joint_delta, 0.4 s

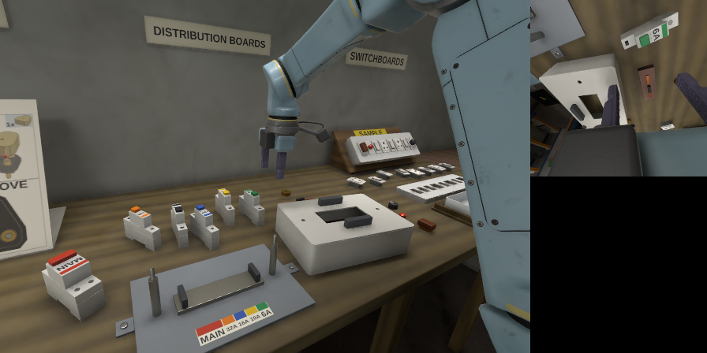R joints 16 24 12 92 -26 76 -108, 561 -64 139, -1 1 -100, 99 -10 -1, 72. Torso joints 395. Camera 106 238 333, 81 -48 -35, -49 -87 6

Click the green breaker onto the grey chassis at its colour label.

R480549528475484472442500
